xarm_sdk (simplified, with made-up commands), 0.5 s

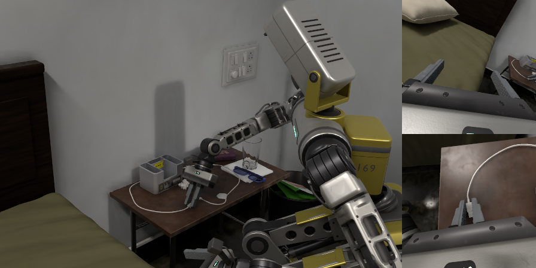R 415 -214 16, 27 48 -83, 87 -49 0, 15. L 379 377 204, 88 -36 -32, -36 -93 6, 110. Camera 269 1211 894, 8 -92 -39, -99 -10 4
right.set_servo_cartesian([414.5, -213.8, 15.6, 179.9, -33.6, 60.8])
right.set_gripper_position(112)
left.set_servo_cartesian([378.9, 377.0, 204.1, 168.6, -70.9, -10.2])
left.set_gripper_position(850)

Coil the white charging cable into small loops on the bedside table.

right.set_servo_cartesian([427.3, -220.7, 69.3, 177.0, -31.4, 64.4])
right.set_gripper_position(74)
left.set_servo_cartesian([379.0, 376.9, 204.1, 168.6, -70.9, -10.2])
